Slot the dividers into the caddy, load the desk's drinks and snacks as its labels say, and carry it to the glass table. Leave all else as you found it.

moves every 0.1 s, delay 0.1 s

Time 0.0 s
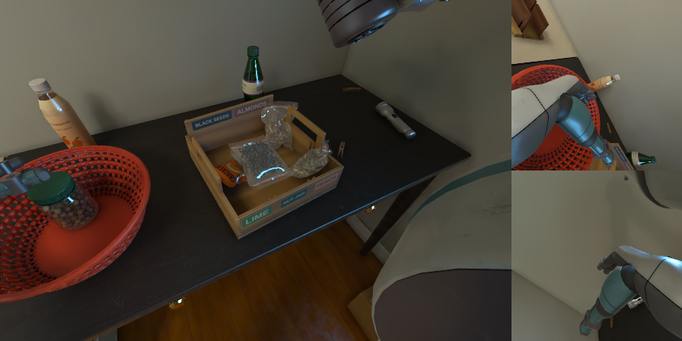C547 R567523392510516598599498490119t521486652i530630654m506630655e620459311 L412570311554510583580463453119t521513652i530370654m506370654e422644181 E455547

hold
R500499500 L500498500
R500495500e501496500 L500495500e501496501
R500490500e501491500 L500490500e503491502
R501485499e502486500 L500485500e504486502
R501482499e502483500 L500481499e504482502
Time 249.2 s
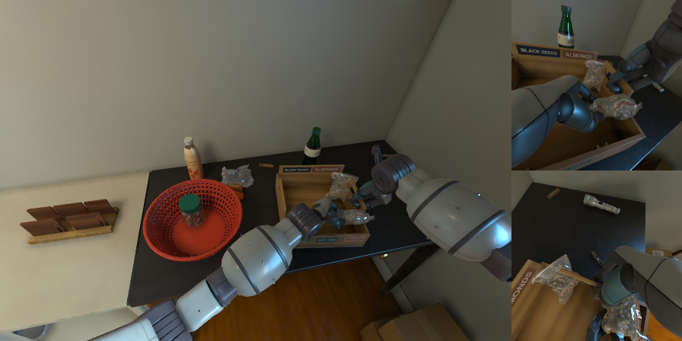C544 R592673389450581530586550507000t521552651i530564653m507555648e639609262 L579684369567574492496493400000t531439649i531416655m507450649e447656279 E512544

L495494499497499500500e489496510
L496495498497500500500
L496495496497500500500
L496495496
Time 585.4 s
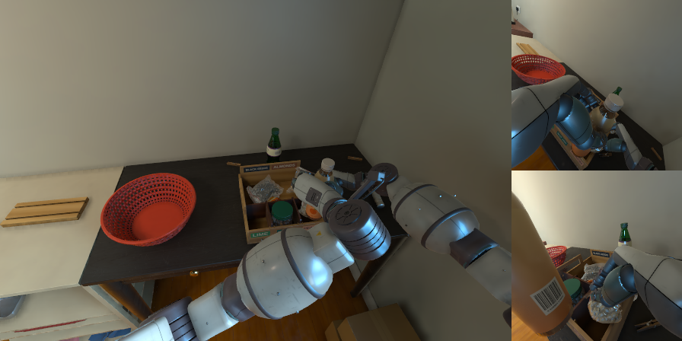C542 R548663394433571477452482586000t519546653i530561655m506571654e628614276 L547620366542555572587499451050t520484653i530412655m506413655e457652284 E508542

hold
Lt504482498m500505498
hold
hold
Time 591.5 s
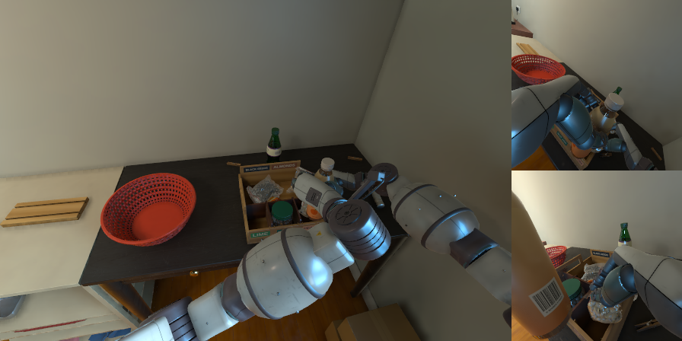C542 R548663394433571477452482586000t519545654i530561655m506571654e628614276 L547620366542555572587499451050t521484653i530412655m506413654e457652284 E508542

hold
hold
hold
hold
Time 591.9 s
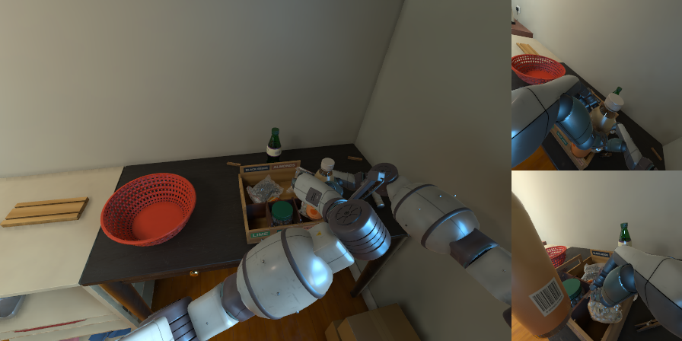C542 R548663394433571477452482586000t519545654i530561655m506571654e628614276 L547620366542555572587499451050t520484653i529412655m506413654e457652284 E508542

hold
hold
hold
hold
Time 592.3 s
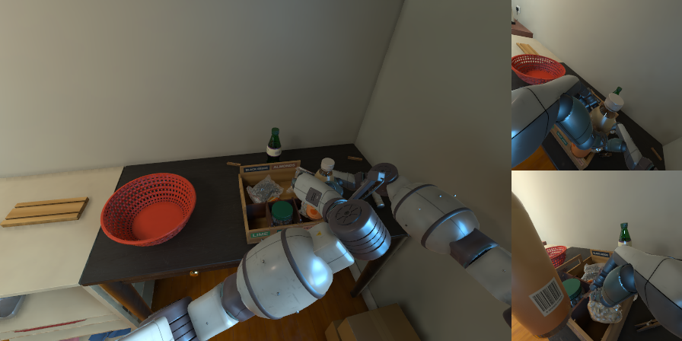C542 R548663394433571477452482586001t519545654i530561655m506571654e628614276 L547620366542555572587499451050t520484653i529412655m506413654e457652284 E508542

hold
hold
hold
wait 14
R500499504
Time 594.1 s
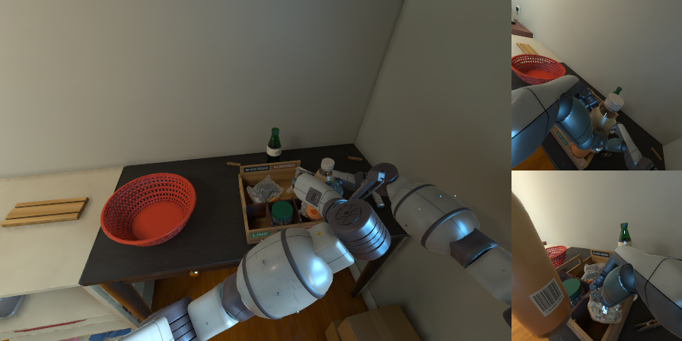C542 R548663394433571477452482586000t519546653i530561655m506571654e628614276 L547620366542555572587499451050t520484653i529412655m506413654e457652284 E508542

R501499507
R501499509t503511497
R502500510t503510498
R502500510t503512496i500493497m500499499
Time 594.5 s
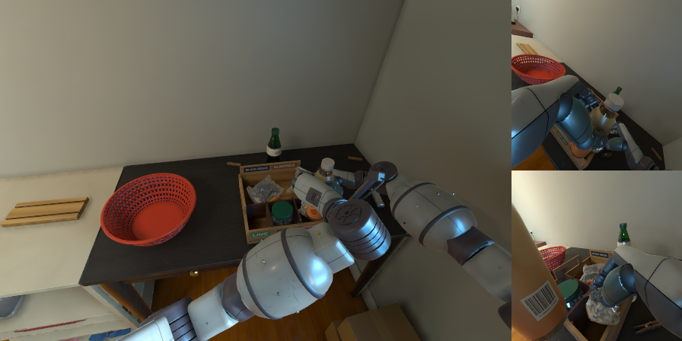C542 R548663396433571477452482586000t519545654i530561655m506571654e626614279 L547620366542555572587499451050t520484653i529412655m506413654e457652284 E508542

R502500510t503514496i500492497m500498499
R502500510t503515495i499490496
R501500510t503517495i499489496m500497499
R501500510t503518494i499488495
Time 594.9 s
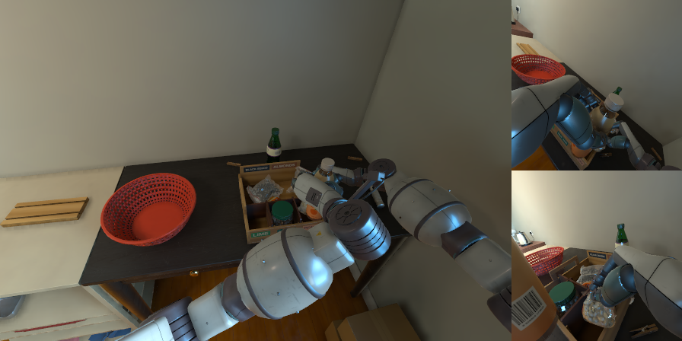C542 R549664400433571477452482586000t519546653i530562655m506570653e623614282 L547620366542555572587499451050t520484653i529412655m506413654e457652284 E508542

R501500509t504519494m500497499
Ri498488495
hold
R499499501
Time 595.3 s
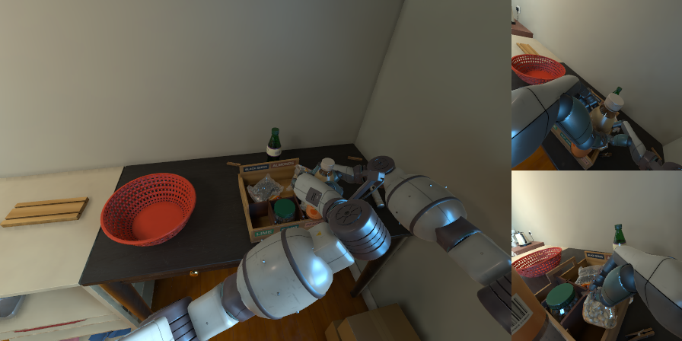C542 R550664403433571477452482586000t519546653i531561655m506569653e621613284 L547620366542555572587499451050t520484653i529412655m506413654e457652284 E508542

hold
hold
hold
hold
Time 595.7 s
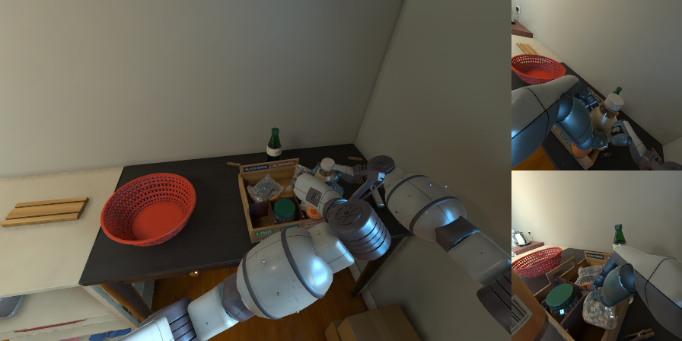C542 R549664403433571477452483586000t519546653i530562655m506569653e621613284 L547620366542555572587499451050t520484653i529412655m506413654e457652284 E508542

hold
hold
hold
hold
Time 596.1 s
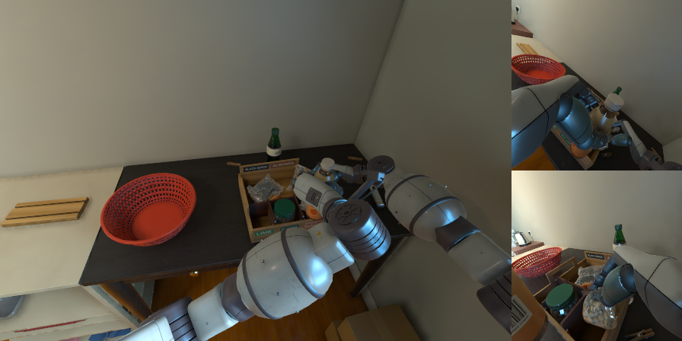C542 R549664403433571477452482586000t519546653i530562655m506569653e621613284 L547620366542555572587499451050t520484653i529412655m506413654e457652284 E508542

hold
hold
hold
hold
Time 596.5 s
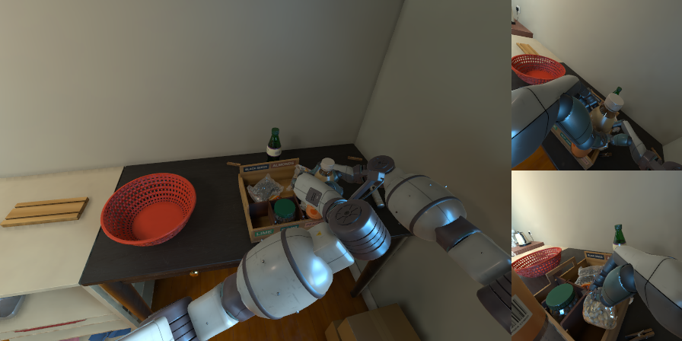C542 R549664403433571477452482586000t519546653i530561655m506569653e621613284 L547620366542555572587499451050t520484653i529412655m506413654e457652284 E508542

hold
hold
hold
hold
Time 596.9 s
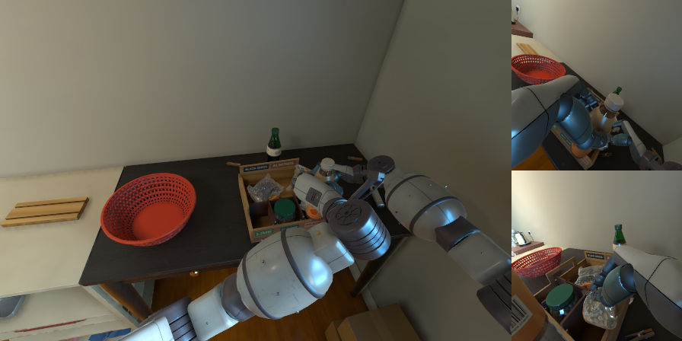C542 R549664403433571477452482586000t519546653i530561655m506569653e621613284 L547620366542555572587499451050t520484653i529412655m506413654e457652284 E508542

hold
hold
hold
hold
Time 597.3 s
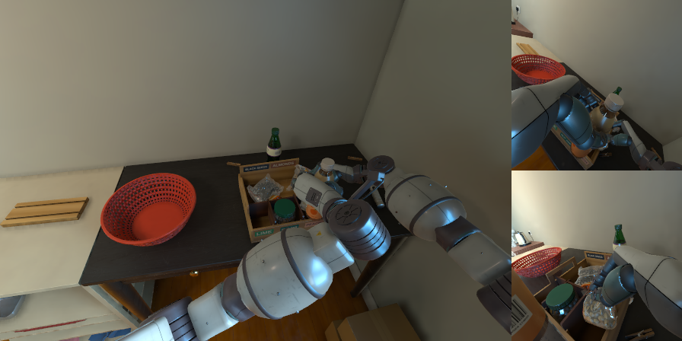C542 R549664403433571477452482586000t519546653i530561655m506569653e621613284 L547620366542555572587499451050t520484653i529412655m506413654e457652284 E508542

hold
hold
hold
hold
